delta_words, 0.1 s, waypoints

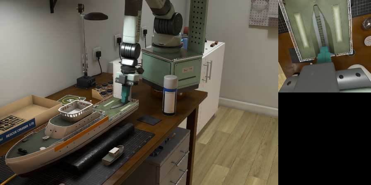R -55 555 1347, -11 98 -18, -87 0 50, 0. Camera 641, 1 36 93, 100 -2 0

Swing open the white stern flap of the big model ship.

R right 17 down 11 away 31 tipaway 0 open 1
